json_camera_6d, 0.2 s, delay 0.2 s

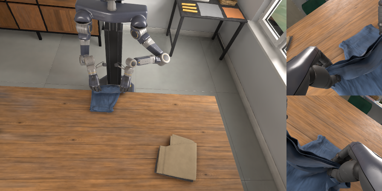R -345 -49 1451, 8 57 82, 16 80 -58, 0, tips 18 39 126, 23 54 127, 4 49 126, -12 44 121, -27 49 110. L -177 -45 1473, -30 56 77, 8 -79 60, 0, tips 14 -36 126, 17 -52 126, 4 -50 126, -12 -46 121, -28 -49 109. Base. Camera 2044, 12 -58 -81
{"right": {"position": [-0.345, -0.049, 1.451], "rotation": [0.984, -0.177, 0.031, 0.162, 0.802, -0.575], "gripper": 0.000, "thumb": [0.018, 0.039, 0.126], "index": [0.023, 0.054, 0.127], "middle": [0.004, 0.049, 0.126], "ring": [-0.012, 0.044, 0.121], "little": [-0.027, 0.049, 0.110]}, "left": {"position": [-0.177, -0.045, 1.473], "rotation": [-0.949, -0.249, -0.193, 0.085, -0.793, 0.604], "gripper": 0.000, "thumb": [0.014, -0.036, 0.126], "index": [0.017, -0.052, 0.126], "middle": [0.004, -0.050, 0.126], "ring": [-0.012, -0.046, 0.121], "little": [-0.028, -0.049, 0.109]}, "base": [0.000, 0.000, 0.000]}

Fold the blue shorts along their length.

{"right": {"position": [-0.345, -0.024, 1.460], "rotation": [0.991, -0.128, -0.030, 0.105, 0.909, -0.403], "gripper": 0.000, "thumb": [0.018, 0.064, 0.115], "index": [0.020, 0.039, 0.121], "middle": [0.005, 0.041, 0.122], "ring": [-0.012, 0.044, 0.121], "little": [-0.027, 0.049, 0.110]}, "left": {"position": [-0.178, -0.022, 1.483], "rotation": [-0.945, -0.186, -0.270, 0.057, -0.904, 0.423], "gripper": 0.000, "thumb": [0.017, -0.063, 0.115], "index": [0.019, -0.036, 0.119], "middle": [0.004, -0.042, 0.122], "ring": [-0.012, -0.045, 0.120], "little": [-0.028, -0.049, 0.109]}, "base": [0.000, 0.000, 0.000]}
